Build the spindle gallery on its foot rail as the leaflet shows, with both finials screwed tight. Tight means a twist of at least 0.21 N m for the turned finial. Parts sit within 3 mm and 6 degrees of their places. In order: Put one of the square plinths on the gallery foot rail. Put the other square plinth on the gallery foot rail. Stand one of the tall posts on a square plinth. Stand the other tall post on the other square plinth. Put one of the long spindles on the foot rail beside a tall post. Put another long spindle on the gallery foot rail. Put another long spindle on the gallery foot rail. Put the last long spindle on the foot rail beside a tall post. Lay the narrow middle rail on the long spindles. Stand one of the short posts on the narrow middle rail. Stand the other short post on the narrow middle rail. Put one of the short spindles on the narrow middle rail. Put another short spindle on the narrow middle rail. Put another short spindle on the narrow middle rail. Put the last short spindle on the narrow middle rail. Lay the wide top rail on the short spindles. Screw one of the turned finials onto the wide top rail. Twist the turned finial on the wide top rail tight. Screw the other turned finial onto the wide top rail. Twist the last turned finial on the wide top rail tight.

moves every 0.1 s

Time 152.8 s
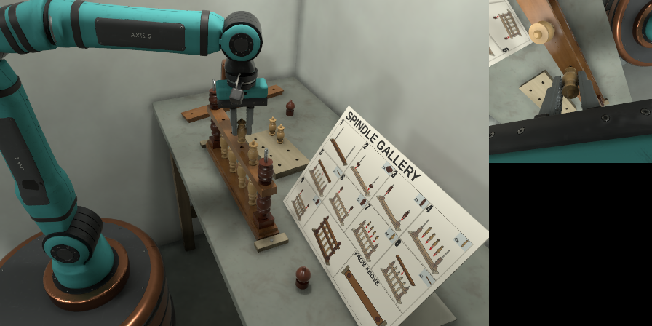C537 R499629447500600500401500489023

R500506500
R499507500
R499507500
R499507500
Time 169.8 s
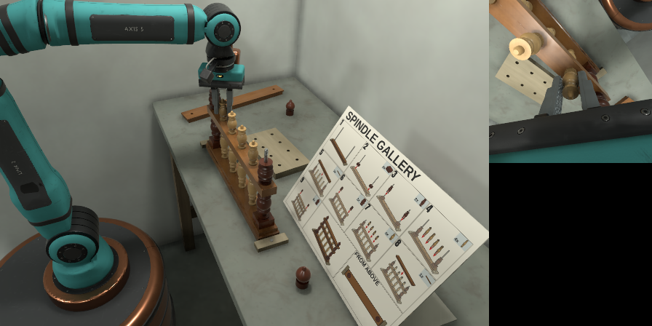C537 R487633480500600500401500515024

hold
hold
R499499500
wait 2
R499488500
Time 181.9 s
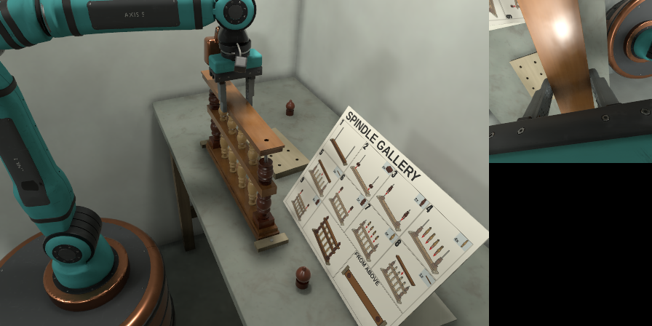C537 R496616455501600498407500463054

hold
R499502500
R499503500
R499505500
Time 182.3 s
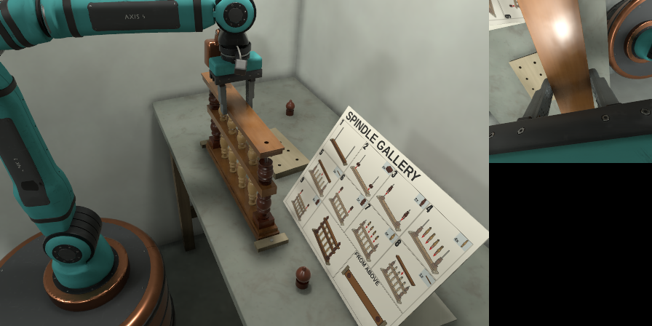C537 R496618455501600498407500463054

R499506500501500500500
R499506500
R499506499
R499505499501500500500
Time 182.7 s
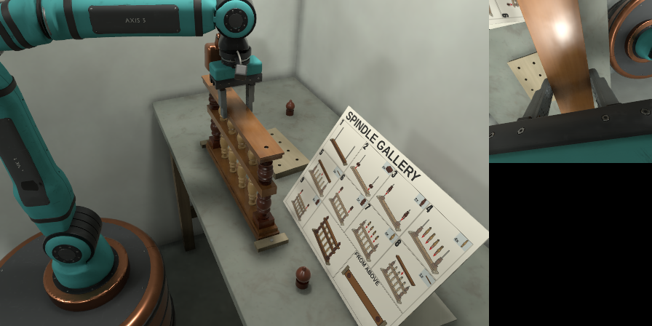C537 R496620455501600499407500463054

R499503500
hold
R499500500
hold
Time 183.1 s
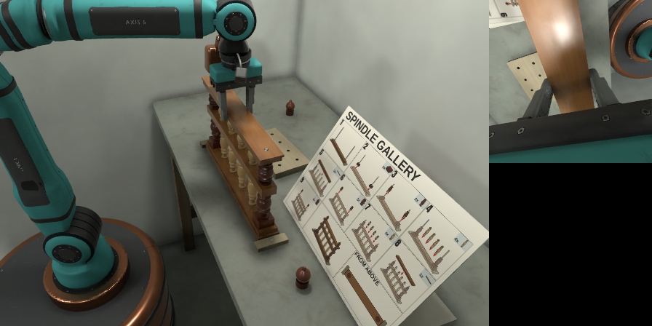C537 R496621455501600500407500463054

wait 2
R499502499
R499505499
R499507499
R499507499
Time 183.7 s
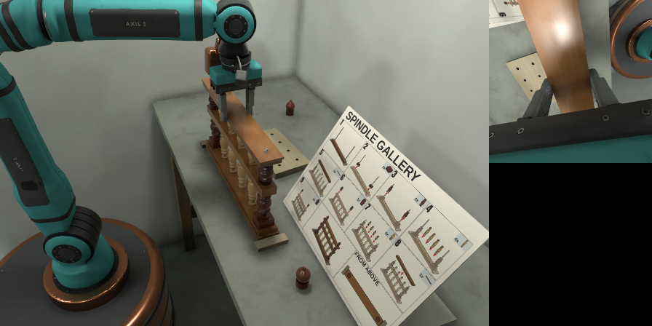C537 R496623455501600500407500463054

R499505499
R499503499500499500500
hold
hold
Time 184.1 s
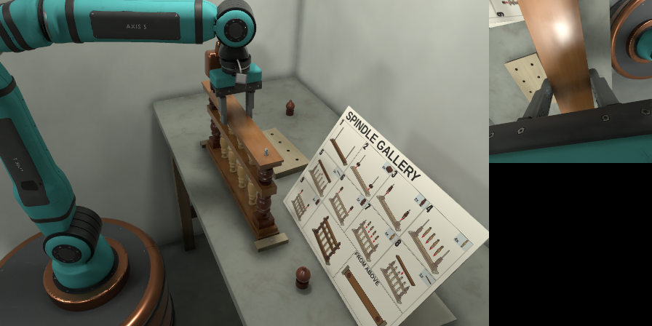C537 R496624455501600500407500463054

hold
R499498500500500500500
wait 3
R499499499500500500518
hold
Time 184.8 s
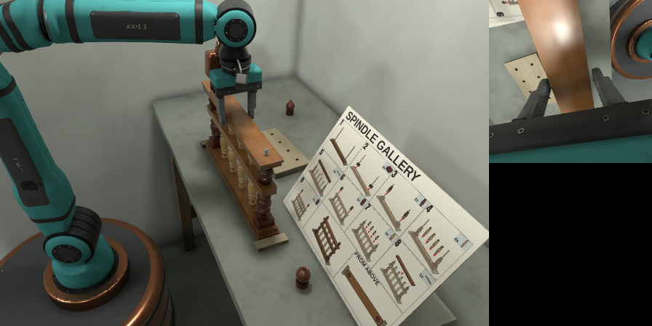C537 R496624455500600500407500463071

hold
hold
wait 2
R499486500
R500472499
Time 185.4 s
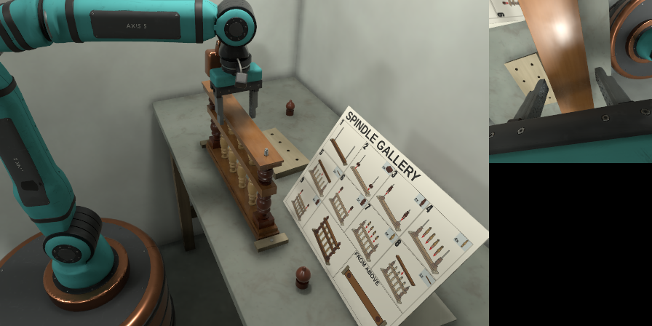C537 R496623455500600500407500463072

R501451496
R504437489500502500497
R510432476500505500507
R516435461500508500504
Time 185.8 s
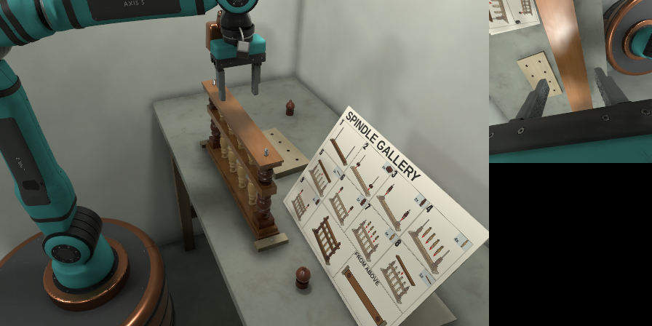C537 R498604451501600500406501466069

R523446446500510500500
R528459434500512500497
R532471426499514500500
R533478422499515500496
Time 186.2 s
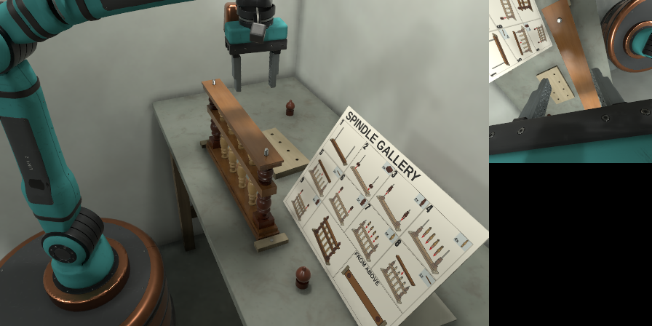C537 R508590430500600501402501479058

R533483421499515500500
R533488420499515500496
R533500421499515500500
R533514423499515500500
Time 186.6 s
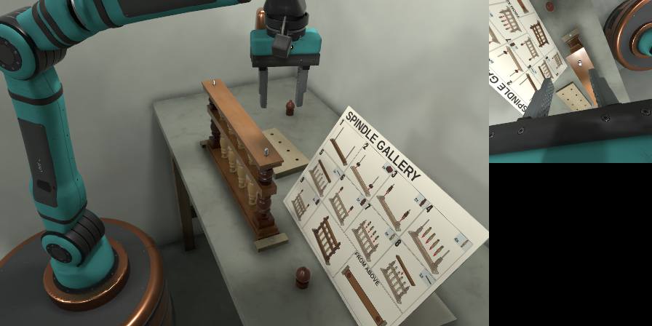C537 R519588405500600501400500495054

R530533430499514500500
R526549438499512500496
R521563450499510500500
R516572460499508500500
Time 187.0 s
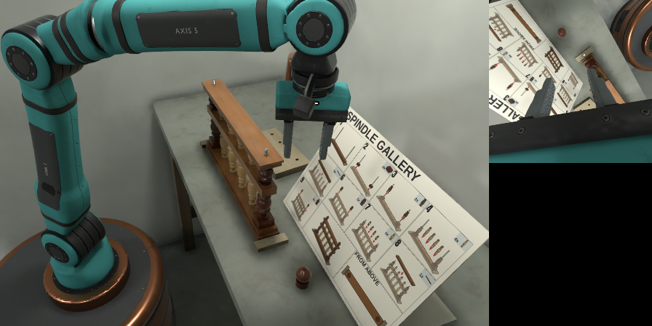C537 R528603386500600501400500508050

R512578470499506500500
R509582477499504500500
R506585484499503500500
R504584488500502499500
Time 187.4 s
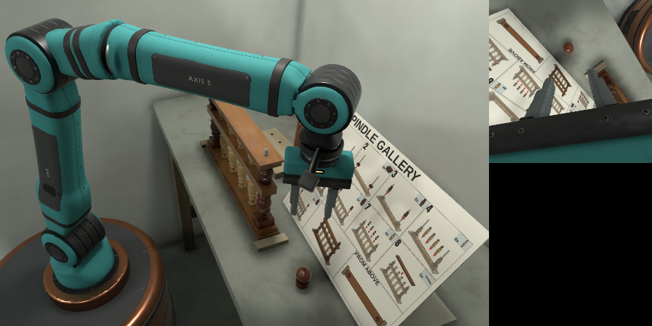C537 R531630378499600500401499513050

R502581493500502499500
R500574496500501499503
R499561498
R499545500500500500497
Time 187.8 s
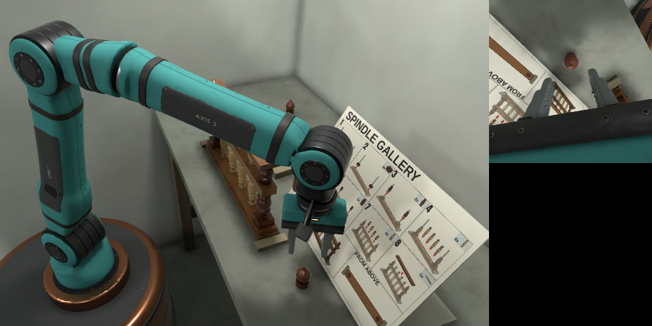C537 R532654376500600500401500515052

R499526500
hold
hold
hold
hold
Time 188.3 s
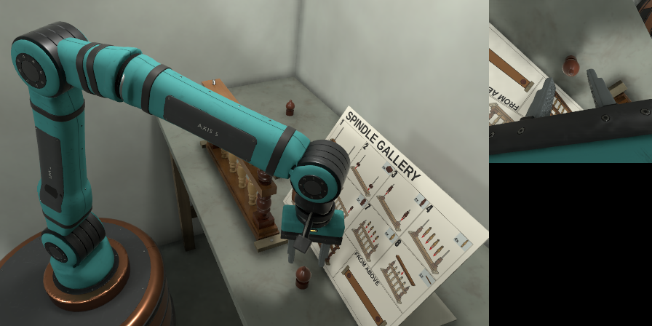C537 R532659376500600500401500515049

hold
hold
hold
hold
R499498502
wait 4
R499509500
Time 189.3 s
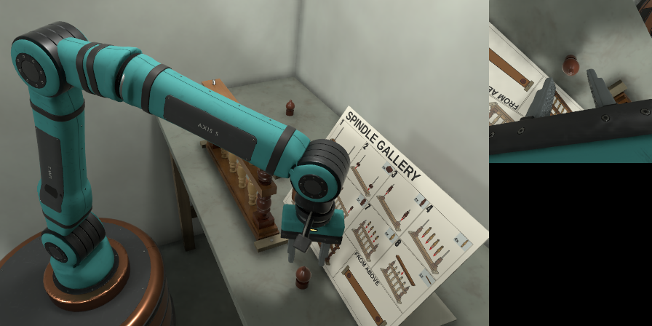C537 R532659376500600500401500515049

R499520500
R499530500
R498533501
R498530501
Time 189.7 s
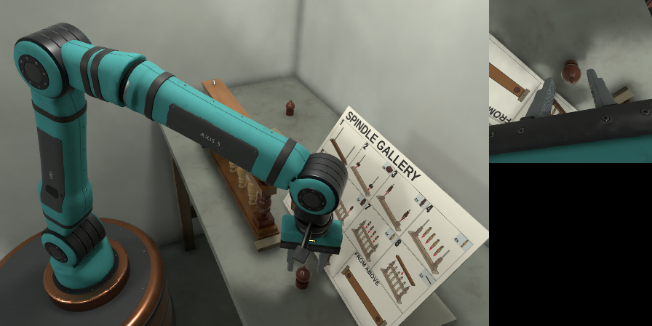C537 R532667376500600500401500515049

R498526501
R499517501
hold
hold
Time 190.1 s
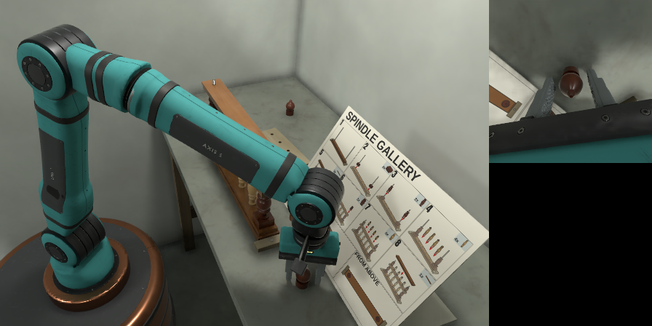C537 R532674376500600500401500515049

hold
R499498500500500499460
R499498500500500499460
R499498500500500500463
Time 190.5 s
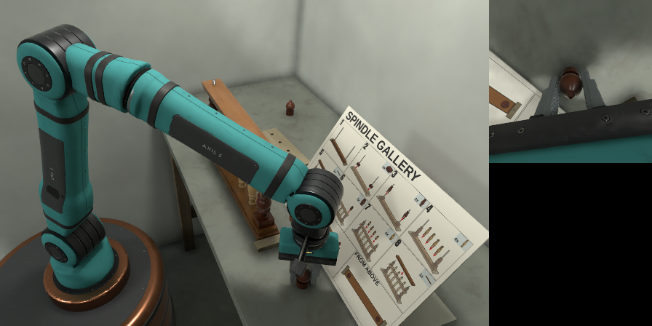C537 R532674376500600500401500515031

hold
hold
hold
R499487501
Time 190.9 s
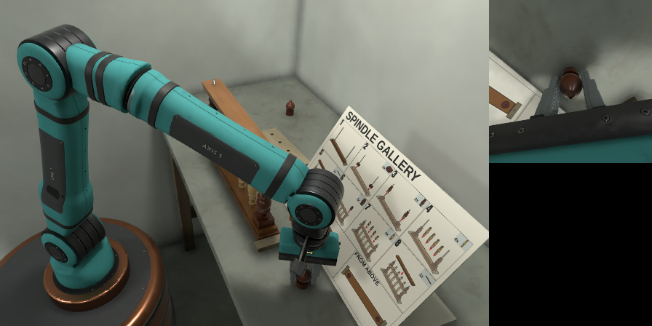C537 R532674376500600500401500515031

R499474501
R499455501
R499440501
R499428502
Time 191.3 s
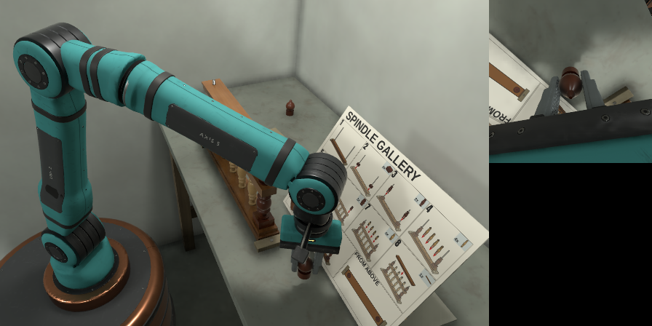C537 R532663376500600501401500514031

R498422503
R497419504
R497418504
R496417505
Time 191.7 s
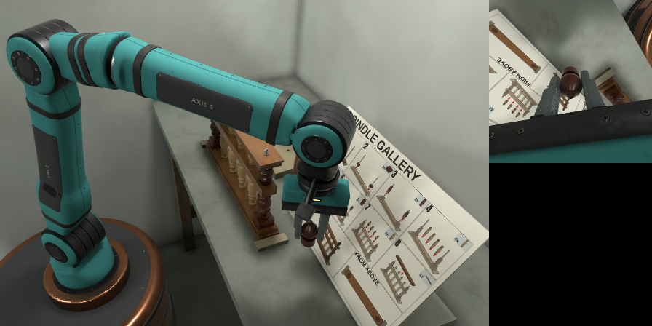C537 R531638377500600500401500514031

R495417507
R494418510
R493419512
R491420517
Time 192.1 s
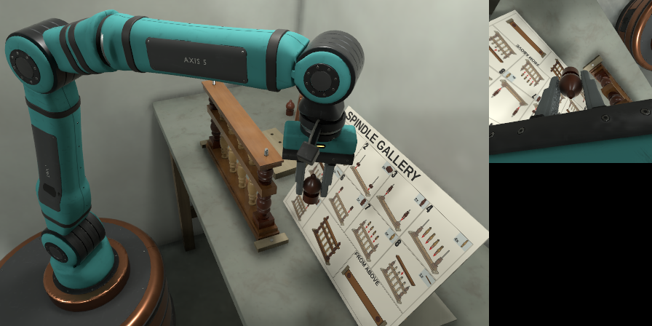C537 R530611380500600500401500514031

R489422521
R485432529
R481447536
R476473546
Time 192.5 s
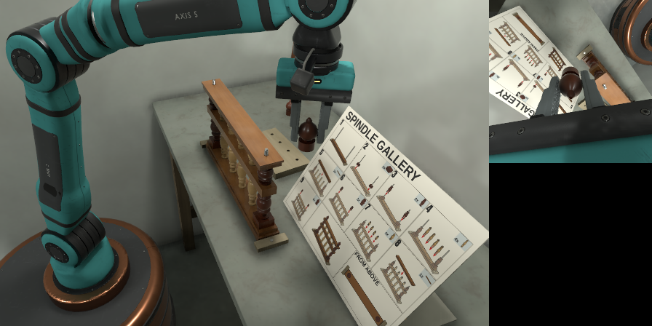C537 R526589387500600500401500514031

R473497553
R470517558500500500500
R470531558
R474542550
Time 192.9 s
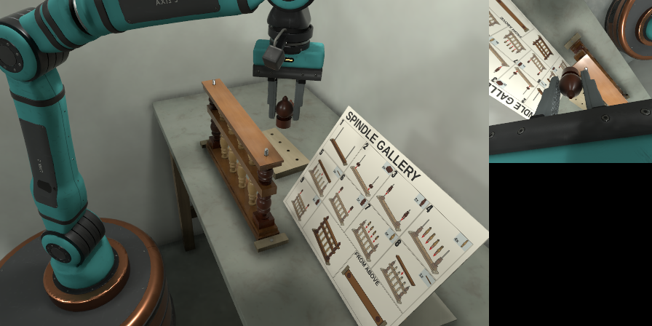C537 R517592405500600500401500515031

R480548537
R488545522
R493536512
R497522505
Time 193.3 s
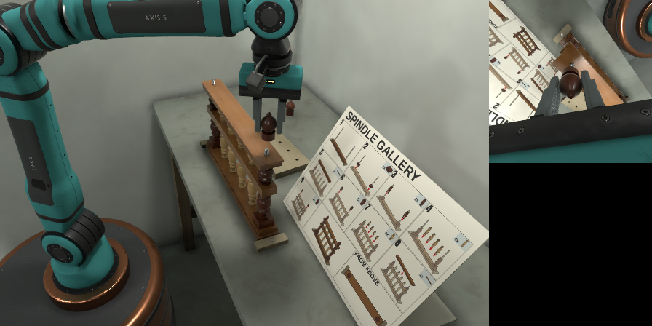C537 R513606414500600500401500515031

hold
hold
hold
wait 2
R498501500
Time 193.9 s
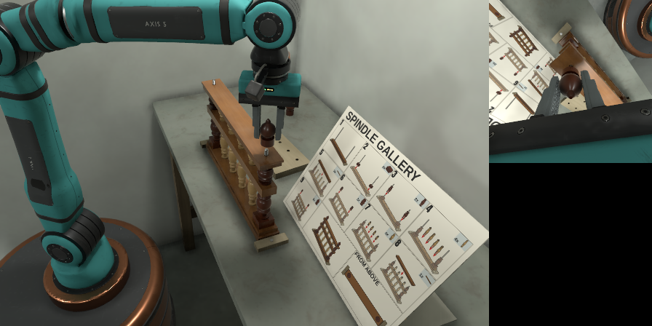C537 R512609415500600500401500515031

R498504500
R498506500
R498506500
R498505500
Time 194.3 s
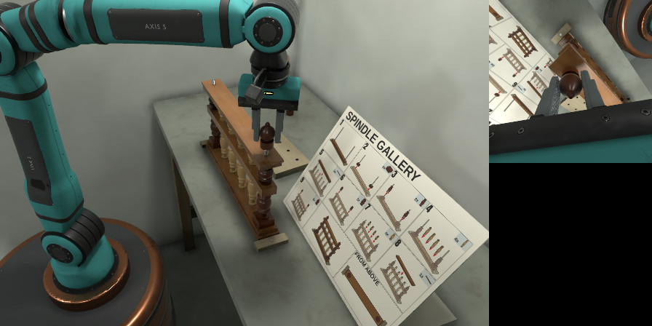C537 R512611415500600500401500515031

R499505500
R499506501
R499506501
R499505501
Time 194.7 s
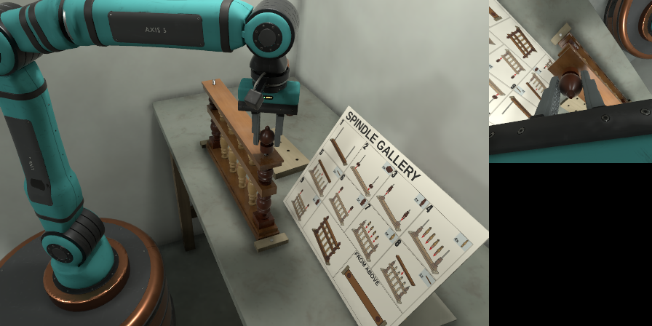C537 R512613415500600500401500515031

R499505500
R499504500
R499503500
hold
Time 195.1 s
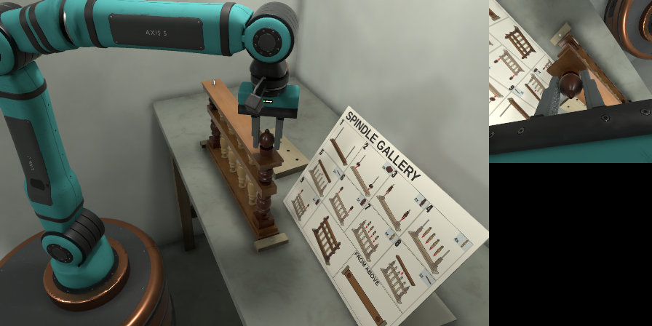C537 R512615415500600500401500514031

R499499500
hold
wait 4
R499499500499523499500
R499499500499546500500
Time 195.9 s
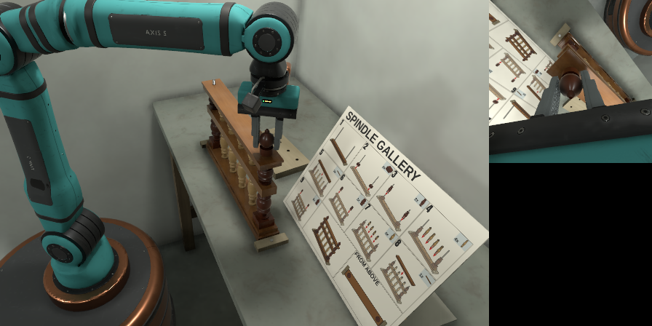C537 R512615415500600500403500526031

R499499500499564500500
R499499500500571499500
R499499500500573499500
R499499500499574499500
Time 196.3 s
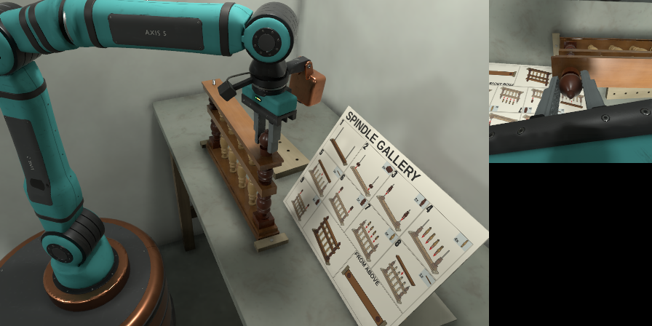C537 R512615415500600501450499587031

R499499500499573500500
R499499500499573500500
R499499500499574500500
R499499500499574500500
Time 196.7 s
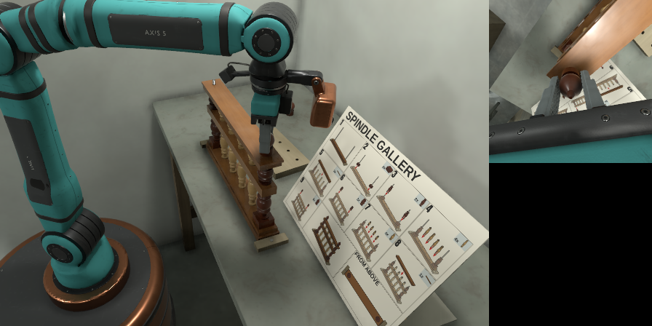C537 R512615415500600501530499595031

R499499500499574500500
R499499500499573500500
R500499500499573500500
R500499500499574500500
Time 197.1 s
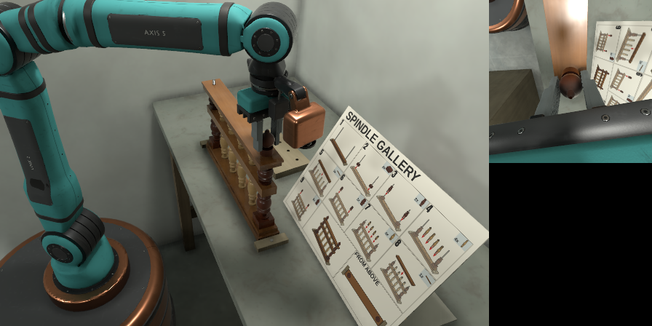C537 R512615415501600501590499543031

R500499500499574501500
R500499500499574501500
R499499499500573501500
R499499499500573501500
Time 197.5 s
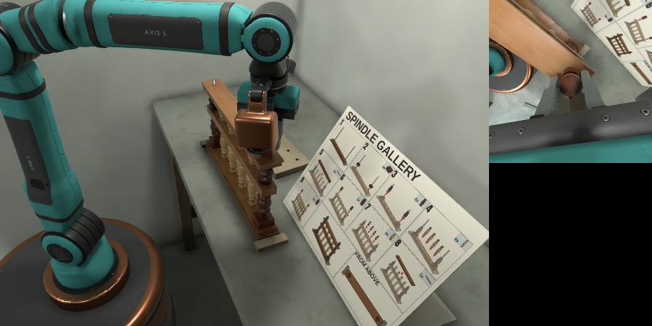C537 R512615415501600500593499462031

R499499499500574501500
R499499499500574501500
R499499499500574501500
R499499499500570500500
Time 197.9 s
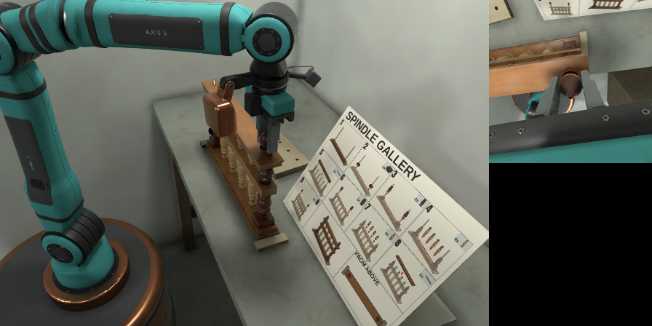C537 R512615415500600500535500406031

R499499500500551500500
hold
hold
hold
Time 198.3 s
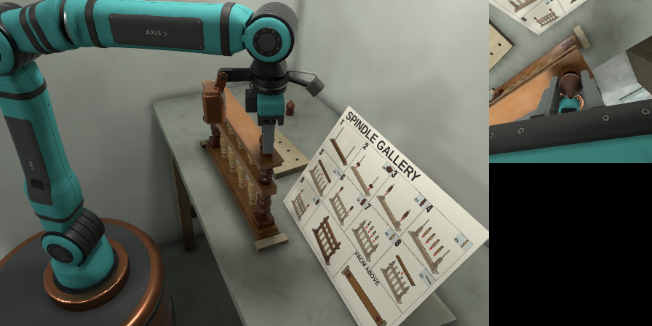C537 R512615415500600500501500400031

hold
hold
R499499500500500500514
R499499500500500500511
hold
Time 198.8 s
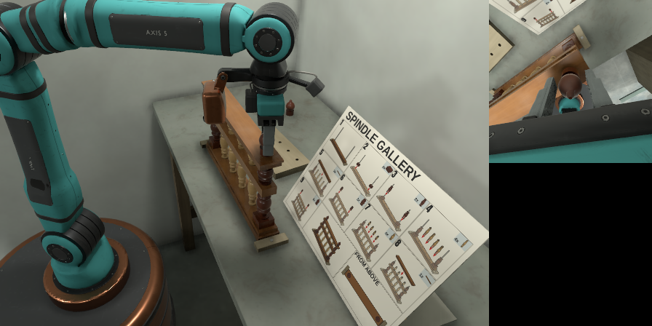C537 R513615415500600500501500400042

hold
R498498500500488500500
R498498500500467500500
R499498501500447500500
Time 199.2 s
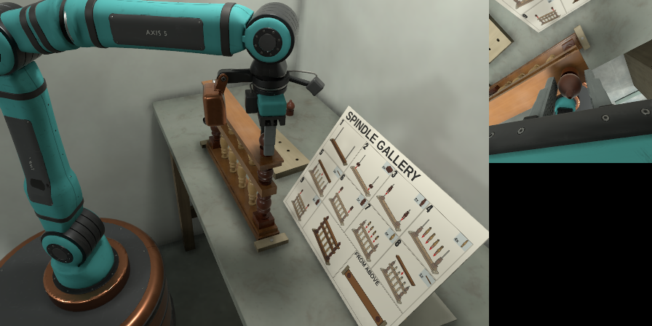C537 R512615415500600500513500401042

R499499501500435500500
R499499501500430500500
R499499501500428500500
R499499501500428500500
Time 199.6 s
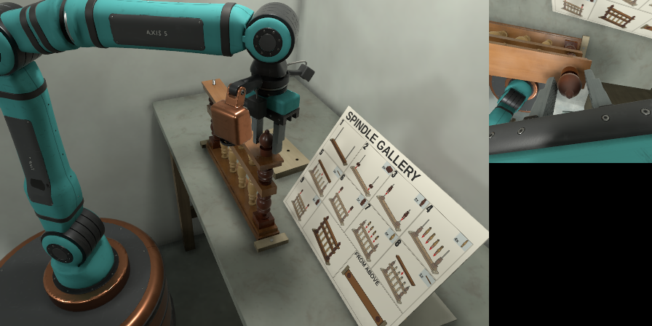C537 R512615415500600500577500437042

R499499501500428500500
R498499500500428500500
R498498500500428499500
R498498500500428499500
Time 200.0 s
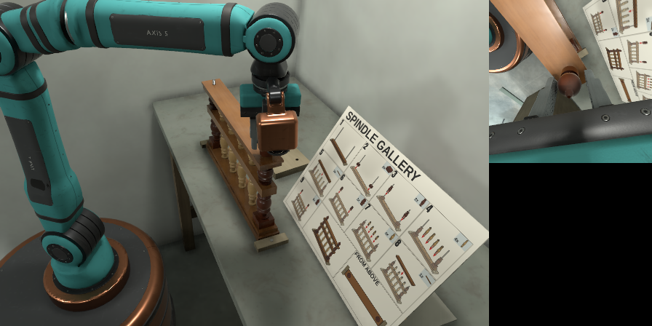C537 R512615415500600500599500513042

R498498501500428499500
R499499501500428500500
R499499501500428500500
R499499500500428500500
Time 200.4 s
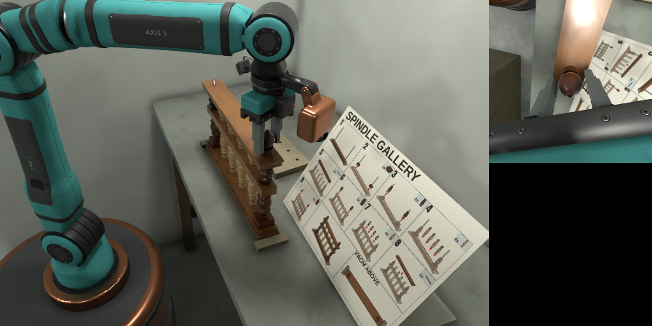C537 R512615415500600500559500581042

R499499500500428500500
R498499500500429500500
R499499501501429500500
R499499501501428500500
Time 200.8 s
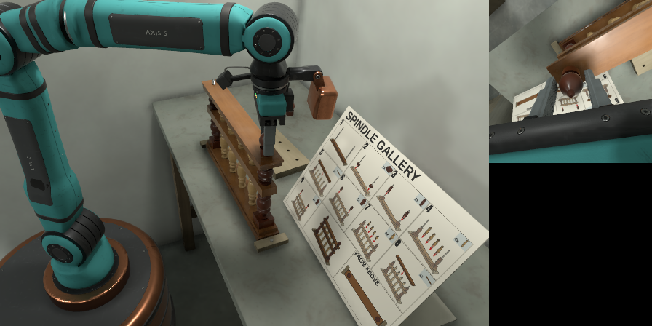C537 R512615415500600500482500598042

R499499501501428500500
R499499500500428500500
R498498500500428500500
R499498500500428500500
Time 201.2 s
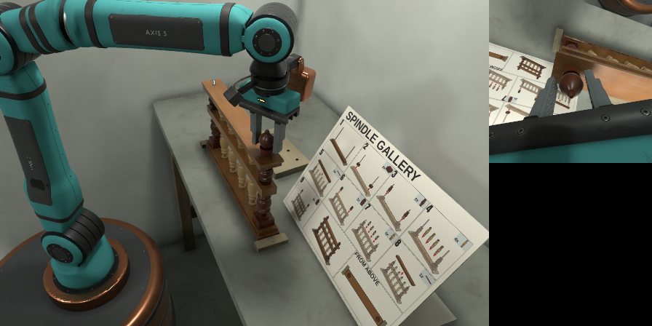C537 R512615415500600500416500555042

R499499501500428500500
R499499501500428500500
R499499501500429500500
R498499500500429500500
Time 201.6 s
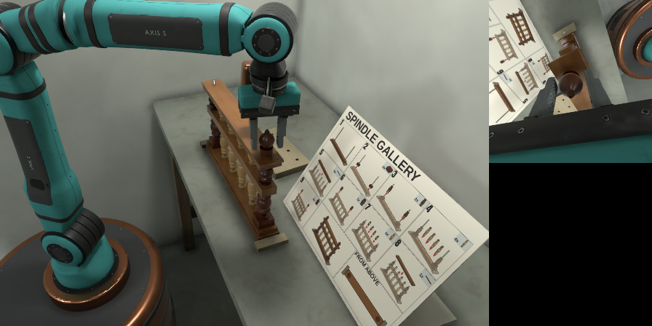C537 R512615415501600500403501477042

R499499500500428501500
R499499500500430501500
R499499501500448500500
hold
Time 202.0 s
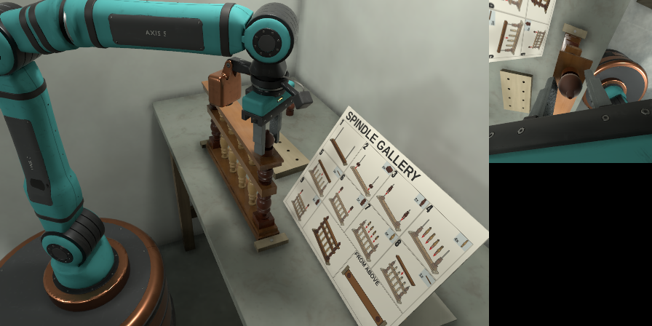C537 R512615415500600500445500416042

R498498501500488500500
hold
hold
hold
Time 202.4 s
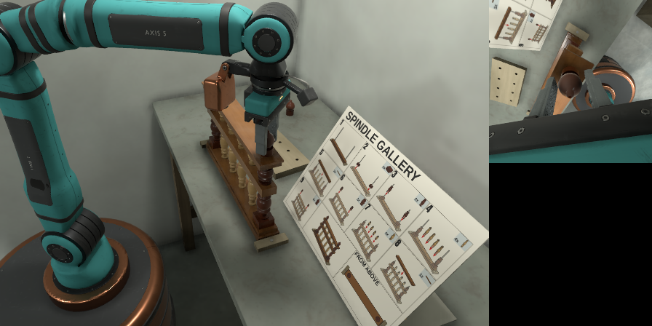C537 R512615415500600500454500411042

hold
R499499500500501500460
R499499500500501500460
R499499500500500500461
R499499500
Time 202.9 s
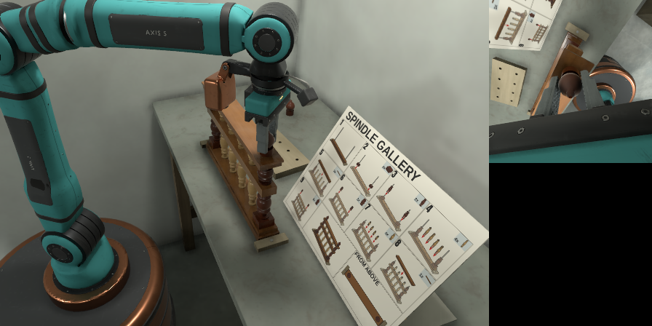C537 R512615415500600500454500411031

R499499500500510500500
R499499500500532500500
R499499500499552500500
R499499500499565500500
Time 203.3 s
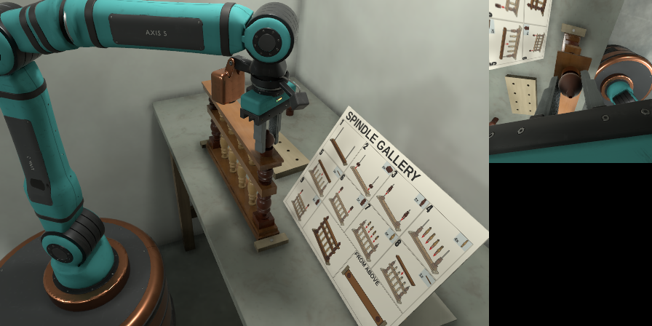C537 R512615415500600500426500433031

R499499500500570500500
R499499500500571500500
R499499500500572500500
R499499500500572500500
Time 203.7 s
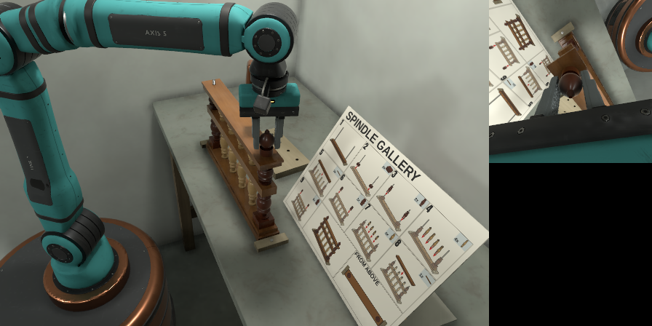C537 R512615415500600500400500507031

R499499500500572500500
R499499500500572500500
R499499500500572500500
R499499500500572500500
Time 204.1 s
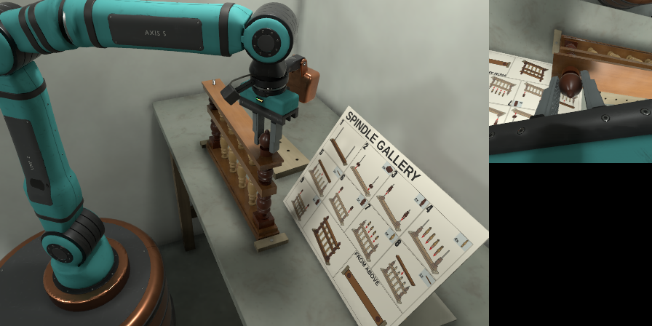C537 R512615415500600500437500577031

R499499500500572500500
R499499500500572500500
R499499500500572500500
R499499500500572500500
